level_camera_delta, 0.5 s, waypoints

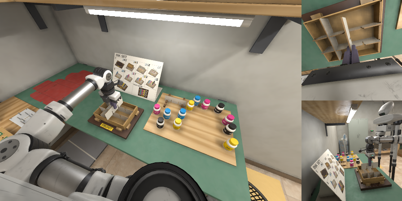R -224 501 436, 0 100 0, 91 0 -41, 2. Base. Head 14 46. Camera 623, 0 72 70, 100 0 0

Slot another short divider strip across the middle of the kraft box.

R494486518493499504501 B500500500
